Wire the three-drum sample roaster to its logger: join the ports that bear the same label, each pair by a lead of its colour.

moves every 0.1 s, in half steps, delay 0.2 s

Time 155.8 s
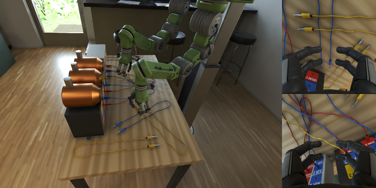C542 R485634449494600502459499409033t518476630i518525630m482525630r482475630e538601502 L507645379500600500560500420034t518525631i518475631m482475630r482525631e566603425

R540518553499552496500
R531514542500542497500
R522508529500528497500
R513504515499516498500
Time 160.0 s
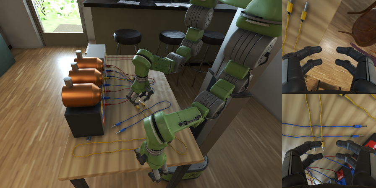C542 R507639389498600503421500439033t518476630i518525630m482525630r482475630e559604438 L518645305500600500559500420034t518525631i518475631m482475630r482525631e577603351

R551562541e552530551
R552564542e553532552
R539554535e538532538 Le499500498
R515542524
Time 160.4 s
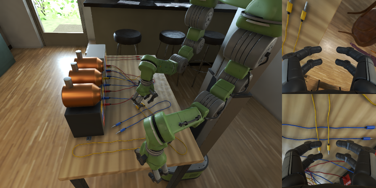C542 R516650395498600503421500439033t518476630i518525630m482525630r482475630e570611449 L518645305500600500559500420034t518525631i518475631m482475630r482525631e577603351

R481532509
R455524499
R449518496
R461512497
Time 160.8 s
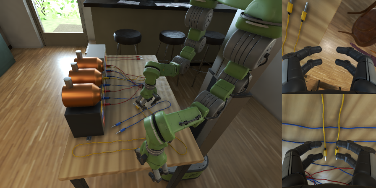C542 R517659399498600503421500439033t518476630i518525630m482525630r482475630e569615450 L518645305500600500559500420034t518525631i518475631m482475630r482525631e577603351

R476506500
R489500499
hold
hold
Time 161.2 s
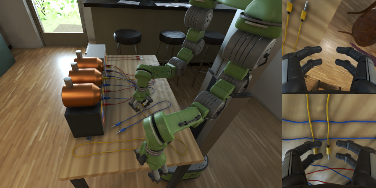C542 R509661398499600503421501439033t518476630i518525630m482525630r482475630e566615447 L518645305500600500559500420034t518525631i518475631m482475630r482525631e577603351

hold
R500506503t500502500i500497500m500497500r500503500
R500516503t500504500i500495500m500495500r500505500
R501526502500500503500
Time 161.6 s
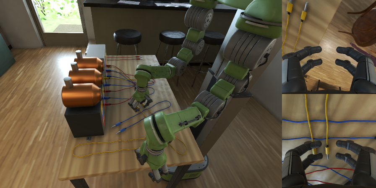C542 R509661398498600503421500439033t518476630i518525630m482525630r482475630e566615447 L518645305500600500559500420034t518524631i518475631m482475630r482525631e577603351

R503532500t500503500i500495500m500495500r500505500
R501530502t500503500i500495500m500495500r500505500
R501526502i500495500m500495500r500505500
R501520502t500503500i500495500m500495500r500505500
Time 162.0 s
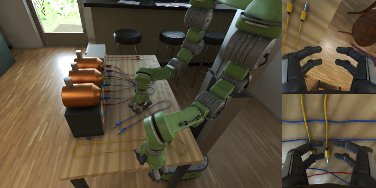C542 R509667398497600503421500439023t518480631i518519630m482519630r482481630e566618448 L518645305500600500559500420034t518524631i518475631m482475630r482525631e577603351

R501512502t500503500i500495500m500495500r500505500
Rt500499500i500501500m500495500r500505500
Rm500495500r500505500
Rt500504498i500494497m500495497r500505497
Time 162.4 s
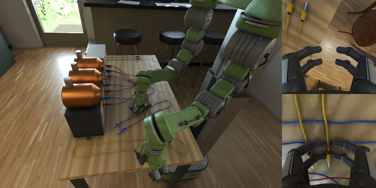C542 R509669398497600502421499439019t518481631i518516631m482513630r482487630e566618448 L518645305500600500559500420034t518525631i518475631m482475630r482525631e577603351

Rt500513494i500481490m500483489r500518489
Rt500521488i500472480m500473478r500527478
Rt500521487i500473479m500470475r500531475
Rt500514492i500480486m500469475r500532475
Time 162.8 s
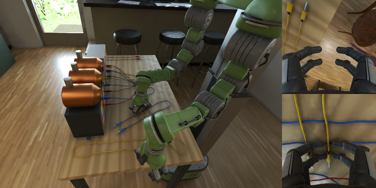C542 R509670398497600502421499439010t518484628i518511628m482512630r482488630e566619448 L518645305500600500559500420034t518524631i518475631m482475630r482525631e577603351

Rt501513494
R503502503
Rt501514492i500479484m500468475
Rt500514491i500478482m500467474r500532474
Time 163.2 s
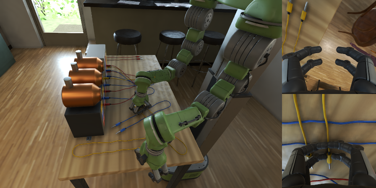C542 R509670398497600503421499439000t518492626i518503625m482512629r482489630e567619448 L518645305500600500559500420034t518524631i518475631m482475630r482525631e577603351

Rt500515490m500466473r500533473
Ri500477481
hold
Rm500466472r500534472
hold
Rt499516490
Ri500476481
Ri500476480
Rt500516489r500535471
hold
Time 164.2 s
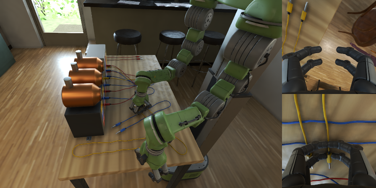C542 R509670398497600502421499439000t518493627i518503627m482511631r482489631e567619448 L518645305500600500559500420034t518524631i518475631m482475630r482525631e577603351

hold
R503496503m500465471
R503486503
R503478503i500475479m500465470
R501474502t501517488i500475478r500535470
R503480503
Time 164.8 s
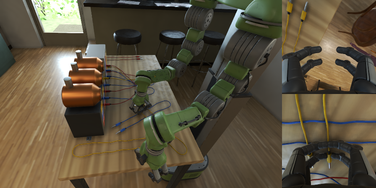C542 R509669398497600503421499439000t518493627i518503628m482511632r482489632e566618448 L518645305500600500559500420034t518525631i518475631m482475630r482525631e577603350

R501486502m500465469
Rr500535469
hold
hold
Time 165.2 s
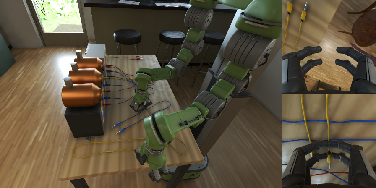C542 R509665398497600503421499439000t519494628i518504628m482511632r482489632e566617448 L518645305500600500559500420034t518524631i518475631m482475630r482525631e577603351

Rt499514489i500478481m500467474r500533474
Rt499510492i500483486m500471479r500529479
Rt499506495i500488491m500476485r500524485
Rt500501498i500494495m500481490r500519490
Rt500501500i500497499m500486493r500513493
Rt500512506i500503505
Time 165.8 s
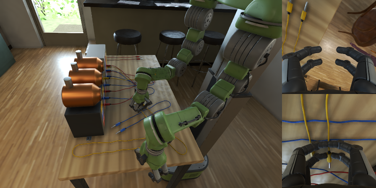C542 R509665398497600503421499439000t518493628i518503628m482511632r482489632e566617448 L518645305500600500559500420034t518524631i518475631m482475630r482525631e577603351

Rt500496510i500516508r500514492
Rt500482510i500516508
Rt500478507i500513506
Ri500509505
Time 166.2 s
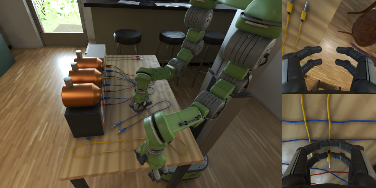C542 R509665398497600503421499439000t518496635i518510634m482511633r482489633e566617448 L518645305500600500559500420034t518525631i518475631m482475630r482525631e577603351

Ri500506504
Rt500500501i500505504
Rt500501500i500505504
hold
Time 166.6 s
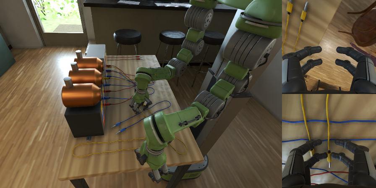C542 R509665398497600503421499439034t518474642i518524641m482511633r482489633e566617448 L518645305500600500559500420034t518525631i518475631m482475630r482525631e577603351

hold
hold
R501488502500498500500
R497474503500494500500
R487462506500480500500
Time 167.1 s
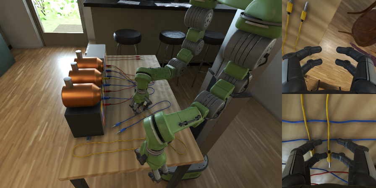C542 R509665398497600503421500439037t518476642i518529644m482511633r482489633e566617448 L518645305500600500559500420034t518525631i518475631m482475630r482525631e577603351

R475456511500464500500
R462450514500450500500
R455448515500442500500
R451446516500438500500
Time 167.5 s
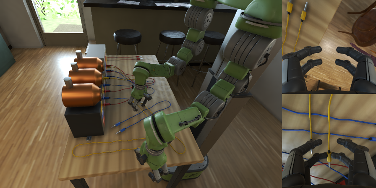C542 R504655399497600502437499422037t518476642i518529644m482511633r482489633e563612446 L518645305500600500559500420034t518524631i518475631m482475630r482525631e577603351

R452446518500436500500
R450446519500434500500
R448448519502436499500
R445450516500442500500
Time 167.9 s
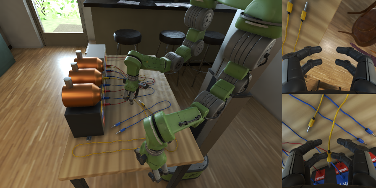C542 R493645403497600500477499403037t518475642i518529644m482511633r482489633e556604445 L518645305500600500559500420034t518525631i518475631m482475630r482525631e577603351

R444460511500450500500
R447478506501468502500
R456494501501486502500
R473502499
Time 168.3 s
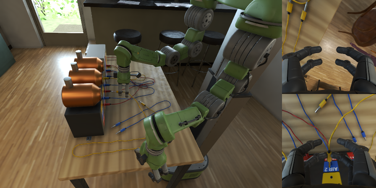C542 R482637405497600500512500401037t518475642i518529644m482511633r482489633e547595443 L518645305500600500559500420034t518525631i518475631m482475630r482525631e577603351

R487500500498498501500
R497500503
hold
hold
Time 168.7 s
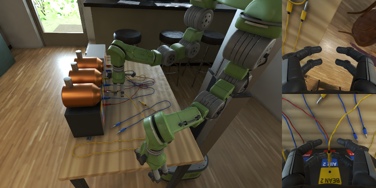C542 R477637404497600499514500401037t518475642i518529644m482511633r482489633e544595441 L518645305500600500559500420034t518524631i518475631m482475630r482525631e577603351

R501498502
hold
R497498500
R492498499
R489496499
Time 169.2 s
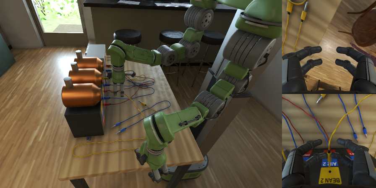C542 R477637404497600499514500401037t518475642i518529644m482511633r482489633e544595441 L518645305500600500559500420034t518524631i518475631m482475630r482525631e577603351

R492496499
R492498499
R490496498
R490496501
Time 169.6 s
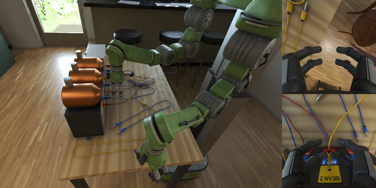C542 R475637404497600500514500401037t518475642i518529644m482511633r482489633e542594441 L518645305500600500559500420034t518525631i518475631m482475630r482525631e577603351

R490498501
R490498501
R490500501
R490500501
